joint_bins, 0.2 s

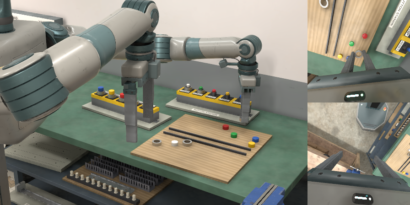R joints 113 39 -87 116 -66 98 -102, 495 -166 311, 0 0 -100, 0 100 0, 128. L joints 70 49 -58 72 72 -100 28, 692 474 75, 0 0 -100, -18 98 0, 32. Torso joints 709. Base. Camera 807 -1221 820, -24 89 -38, 97 25 0

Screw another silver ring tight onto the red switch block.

128 128 128 128 128 128 128 255 136 131 133 129 130 115 149 0 128 128 128 128
